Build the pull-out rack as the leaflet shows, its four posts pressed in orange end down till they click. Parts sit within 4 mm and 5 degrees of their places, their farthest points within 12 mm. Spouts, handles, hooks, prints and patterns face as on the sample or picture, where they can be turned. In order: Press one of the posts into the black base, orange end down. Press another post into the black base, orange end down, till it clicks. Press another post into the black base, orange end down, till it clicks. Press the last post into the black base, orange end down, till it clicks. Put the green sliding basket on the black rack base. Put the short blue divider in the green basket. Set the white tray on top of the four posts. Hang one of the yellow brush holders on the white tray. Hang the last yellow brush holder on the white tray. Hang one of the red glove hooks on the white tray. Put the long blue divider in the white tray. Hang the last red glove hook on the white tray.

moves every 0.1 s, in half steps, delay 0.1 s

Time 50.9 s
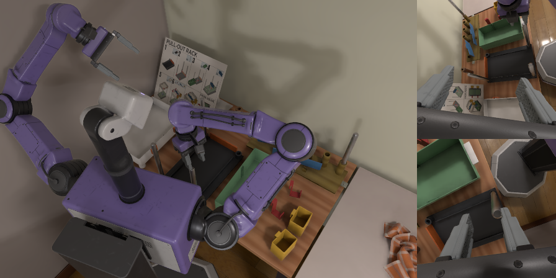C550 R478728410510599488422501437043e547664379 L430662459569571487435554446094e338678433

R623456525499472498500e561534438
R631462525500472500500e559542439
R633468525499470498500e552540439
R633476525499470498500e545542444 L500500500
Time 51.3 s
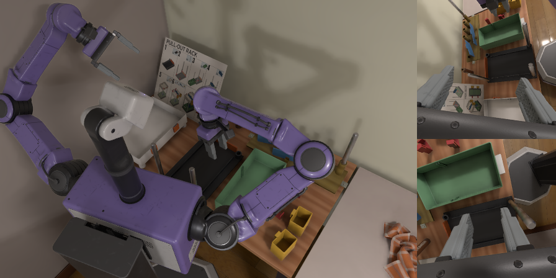C550 R500718415511599490434500424043e557669368 L430662459569571487435554446094e338678433

R633484525499470498500e539544449
R635488527500470497500e535546454
R637494528500472497500e532548459
R637498528500470497500e527546465
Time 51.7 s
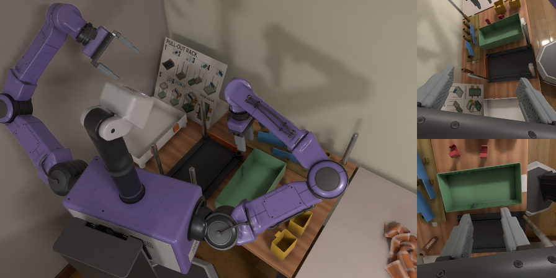C550 R523715419513599492449500414043e565676358 L430662459569571487435554446094e338678433

R637502528499470498500e523546473
R637502528500470497500
R637502528500470497500
R637504528500472497500
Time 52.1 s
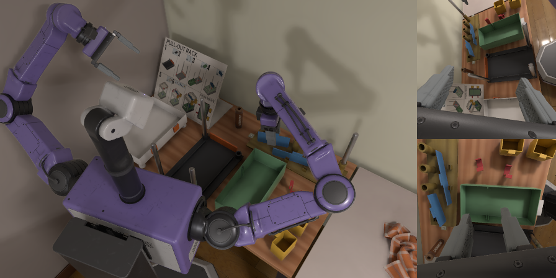C550 R547714424514599495465500406043e569684353 L430662459569571487435554446094e338678433

R636504526499470498500
R636506526500470497500
R636510526502470499500
R635516527502470499500
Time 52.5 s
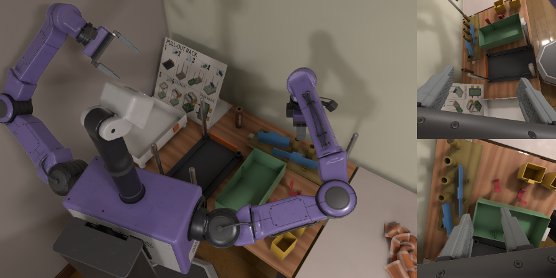C550 R570715429515599497482500402043e570690352 L430662459569571487435554446094e338678433

R635524527500472497500
R632532527500470497500
R630538528500472497500
R627542527500470497500
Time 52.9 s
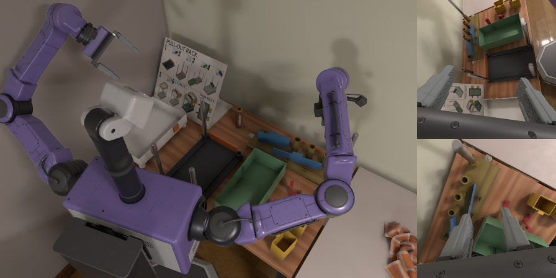C550 R593718433515599500500500400043e571694355 L430662459569571487435554446094e338678433

R621544525500472497500
R611542522500474497500
R585534517500480497500
R558522511500486497500
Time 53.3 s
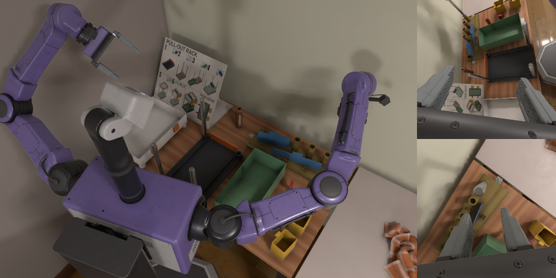C550 R611725437514599502514500401043e570698364 L430662459569571487435554446094e338678433

R530512507
hold
hold
hold
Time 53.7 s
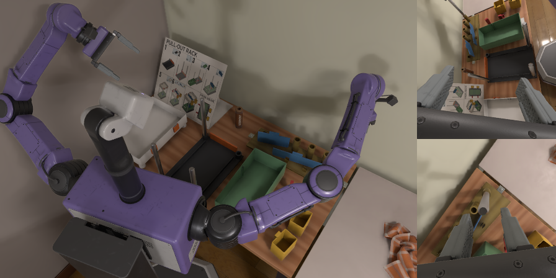C550 R619728438515599503520500402043e568698369 L430662459569571487435554446094e338678433

R500506503
R501512504
R504524505
R505536506e500522500
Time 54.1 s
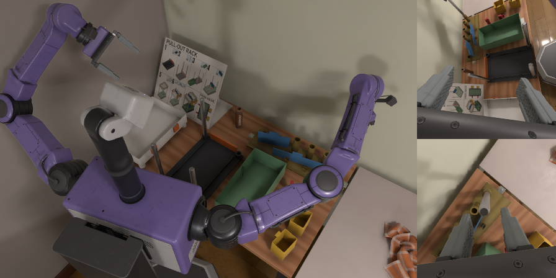C550 R619729439515599503520500402043e568698369 L430662459569571487435554446094e338678433

R508552507
R510562507
R512572506
R512574503
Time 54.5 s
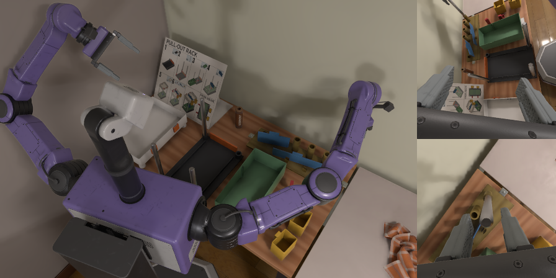C550 R620738440515599503520500402043e568702369 L430662459569571487435554446094e338678433

R511570502
R510562500502500499500
R507546500
R504530499
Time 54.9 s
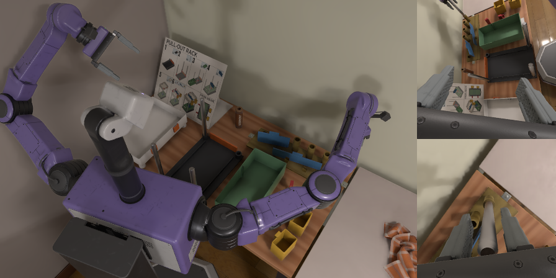C550 R622750441516599503520500402043e569706369 L430662459569571487435554446094e338678433

R501514502
hold
hold
hold
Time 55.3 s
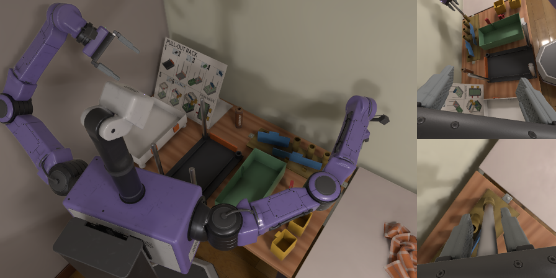C550 R623753441516599504520500402043e569707368 L430662459569571487435554446094e338678433

R500500500500500500460
R500500500500500500460
R500500500500500500478
hold
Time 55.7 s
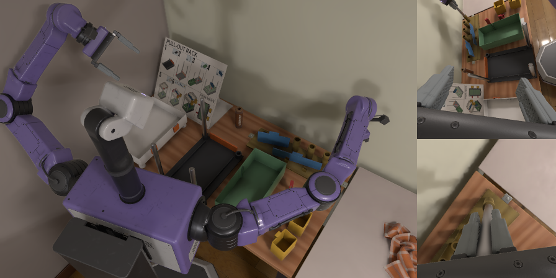C550 R623753440516599503520500402018e569707368 L430662459569571487435554446094e338678433

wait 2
R500492500
R500482500
R500458500
R500432500e496482511
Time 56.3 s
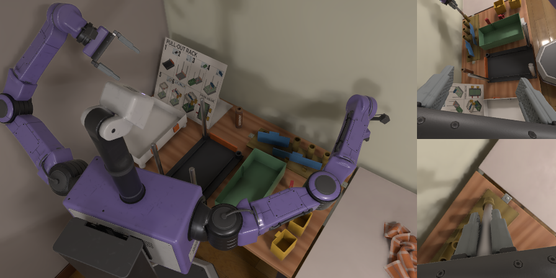C550 R623751441516599503520500402018e569707369 L430662459569571487435554446094e338678433

R498412501
R498408501
R498418501
R499438498
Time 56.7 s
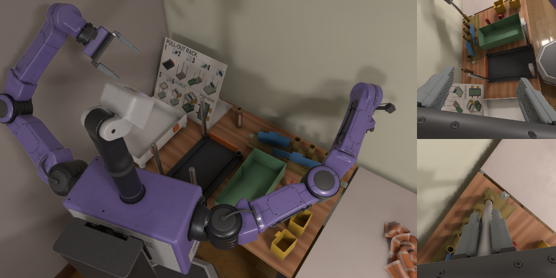C550 R623737441516599504520500402018e568703371 L430662459569571487435554446094e338678433

R499462498
hold
hold
hold
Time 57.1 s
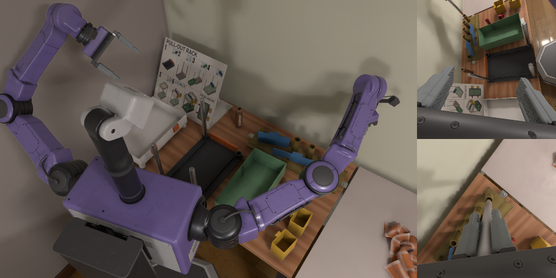C550 R623731440516599504520500402018e566699373 L430662459569571487435554446094e338678433

R486496505
R467494509
R433486517
R405482523e512502476
R381476528e508504481
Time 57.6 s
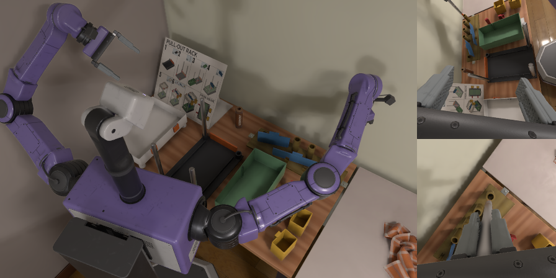C550 R618730442516599504520500402018e567699371 L430662459569571487435554446094e338678433

R371476531
R367476532498502501500
R368478533
R368480533498504501500
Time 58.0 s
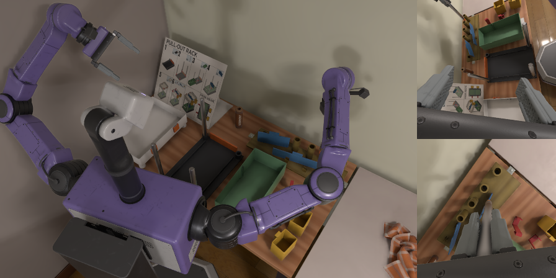C550 R597726447517599504520500402018e568699368 L430662459569571487435554446094e338678433

R366484534e487478522
R365486536501504502500e484480532
R365488536501506502500e480482537
R366492535501506502500
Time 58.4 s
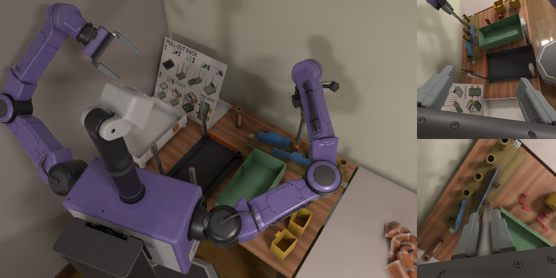C550 R574723453517599503518500402018e567695371 L430662459569571487435554446094e338678433

R368498533498506501500
R374510531498506501500
R377520529e469490548
R382532525500504500500e470502547
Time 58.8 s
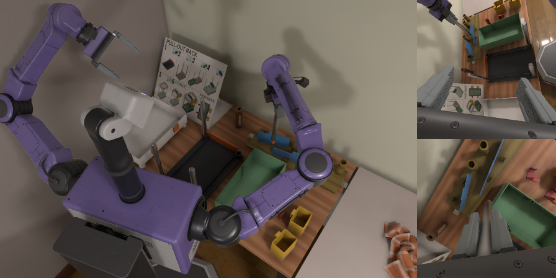C550 R551723459516599502514500401018e562690379 L430662459569571487435554446094e338678433

R385542520
R395550516
R405556513
R427556509
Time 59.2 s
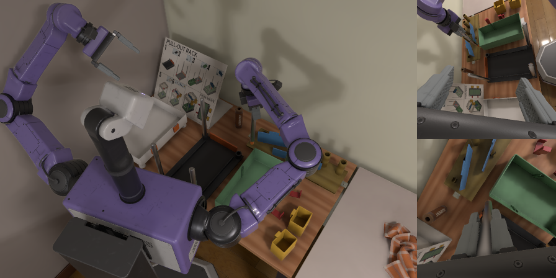C550 R531729463517599502512500401018e557691387 L430662459569571487435554446094e338678433

R448556507e490528520
R472550503
R487544502
R497532500
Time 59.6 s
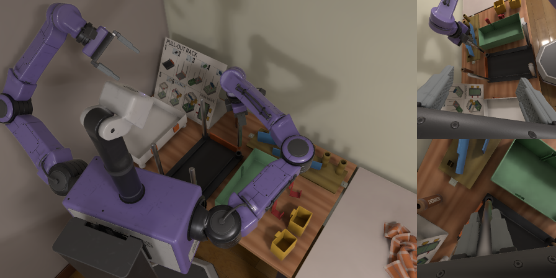C550 R520739464517599502512500401018e554695391 L430662459569571487435554446094e338678433

R500520500
R502508499
hold
hold
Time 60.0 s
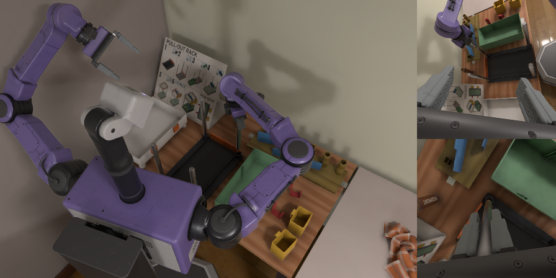C550 R520744464516599502512500401018e554697391 L430662459569571487435554446094e338678433

R500500500
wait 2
R499502498
R500506497
R502514496501500502500
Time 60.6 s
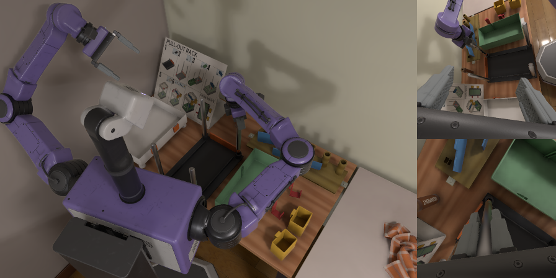C550 R520744464516599502512500401018e554697391 L430662459569571487435554446094e338678433

R502520496
R500524497
R500526500
R500528500
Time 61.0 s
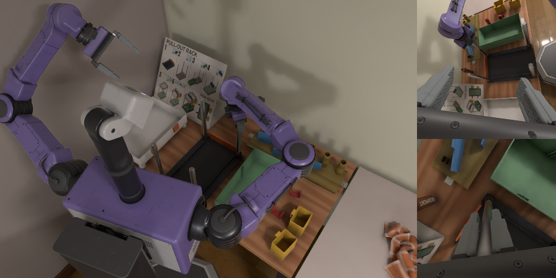C550 R520747464516599502512500401018e555699391 L430662459569571487435554446094e338678433

R500528500e503524500
R500528500e501522502
R500526500
R500526500
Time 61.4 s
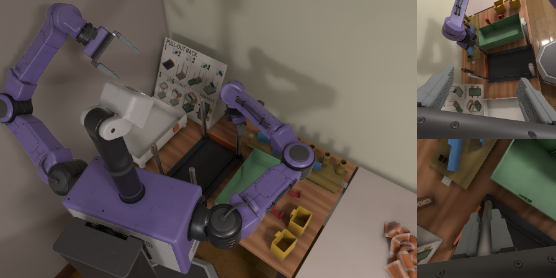C550 R520752464516599502512500401018e556702391 L430662459569571487435554446094e338678433

R500528500
R500530500
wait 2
R500520500
R500510500
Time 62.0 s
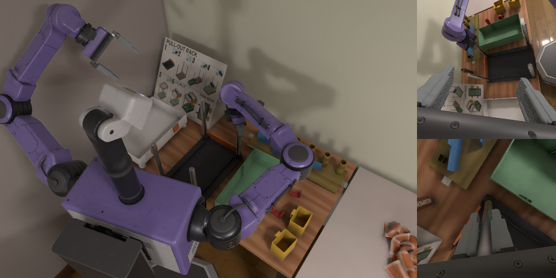C550 R520752464516599502512500401018e555702391 L430662458569571487435554447094e338678433

R500500500
R500492500
R500490500
hold
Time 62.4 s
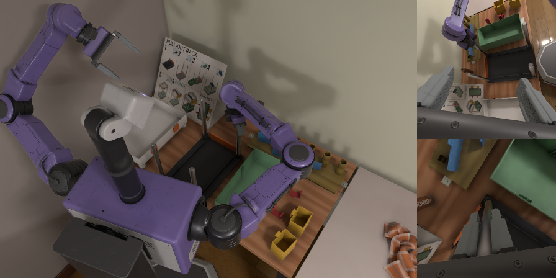C550 R520752464516599502512500401018e555701391 L430662459569571487435554446094e338678433

hold
hold
hold
R500498500
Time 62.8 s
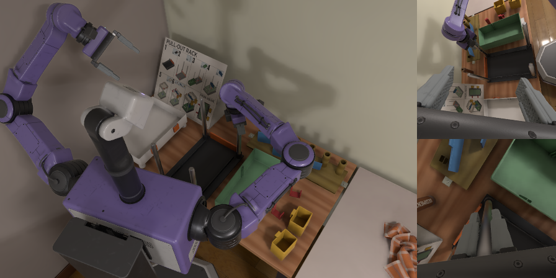C550 R520751464517599503513500401018e555701391 L430662459569571487435554446094e338678433

R499500498
R499502498
R499504498
hold
R497502500500500500525
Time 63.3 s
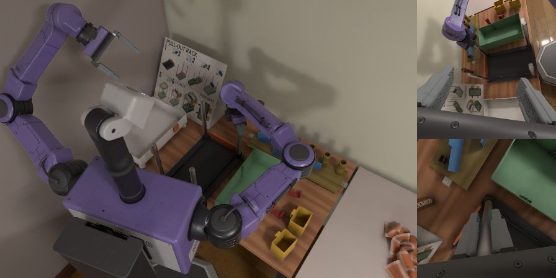C550 R521752464516599502512500401018e555701391 L430662459569571487435554446094e338678433

hold
hold
hold
R502498499
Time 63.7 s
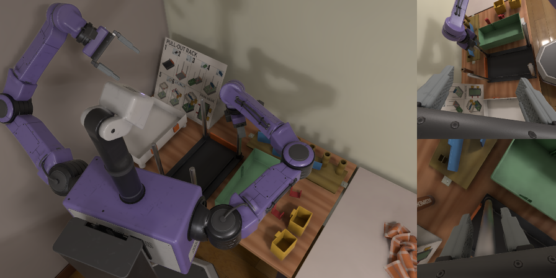C550 R520752464516599502513500401043e555701391 L430662459569571487435554446094e338678433

R499488498
R496472498e498492501
R492444499e496476501
R486420498e491460502
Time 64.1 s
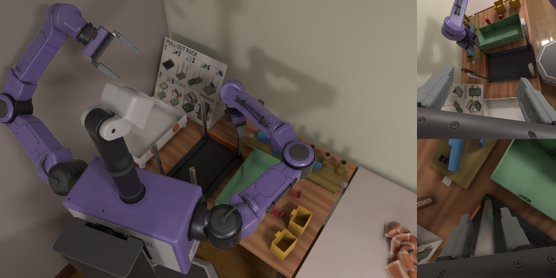C550 R520750464516599502513500401043e555700391 L430662459569571487435554446094e338678433

R485404496e487446502
R483404490498498501489e487448500
R486416478498492501500
R487432465500486503500
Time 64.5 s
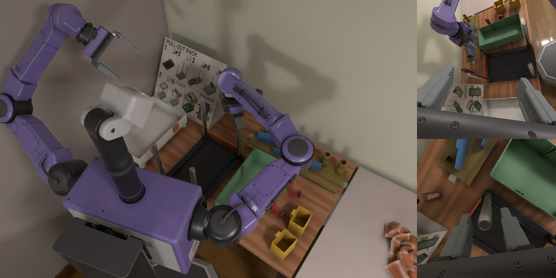C550 R518735463516599503513501401040e553693391 L430662459569571487435554446094e338678433

R490456450498478504500
R493478440499472506500
R494504435498468507500
R495524436498466507500
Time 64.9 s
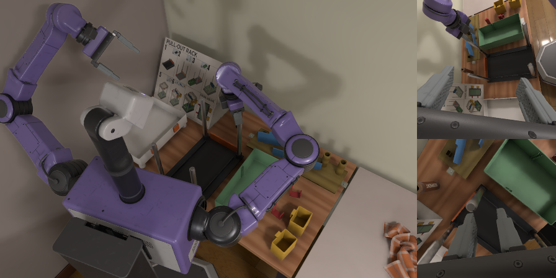C550 R516726455514599504524500403032e556688386 L430662459569571487435554446094e338678433

R495550439495462506500e537548463
R494572445495460506500
R493596448493458508500
R494610452493456508500
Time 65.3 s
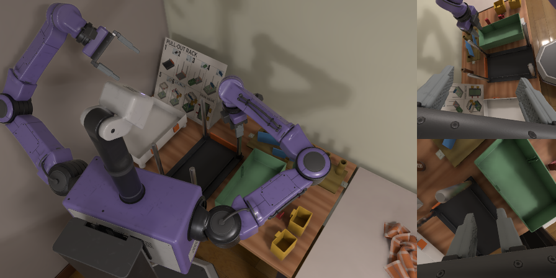C550 R515733445509599505545500411032e563695379 L430662459569571487435554446094e338678433

R495620454493454508500e524582465
R494624455493454508500e518584464 Le501504502
R495620456495456506500e514578462
R496606461495460506500e508564467
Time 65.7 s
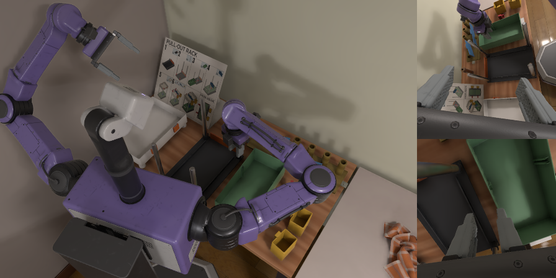C550 R514753437504600502567499426032e567708373 L430662459569571487435554446094e338678433

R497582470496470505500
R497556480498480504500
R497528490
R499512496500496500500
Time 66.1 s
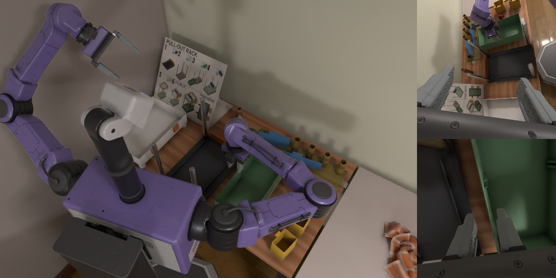C550 R513769431500600500581500441032e568717368 L430662459569571487435554446094e338678434

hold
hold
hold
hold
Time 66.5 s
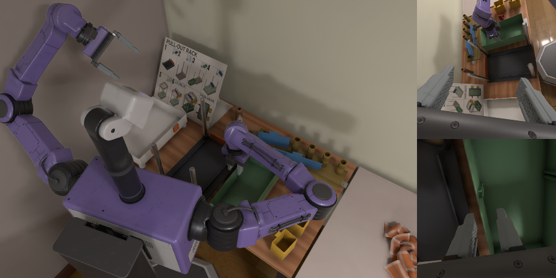C550 R513770430500600500582500442032e568718367 L430662459569571487435554446094e338678434

hold
R493498498
R485498494
R472500489
R462500483
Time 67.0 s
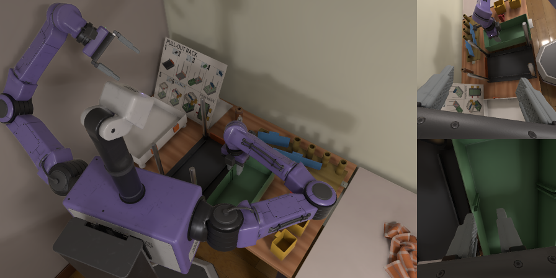C550 R512770430500600500582500442032e568718367 L430662459569571487435554446094e338678434

R456500481
R456498481
R464498485
R476498491
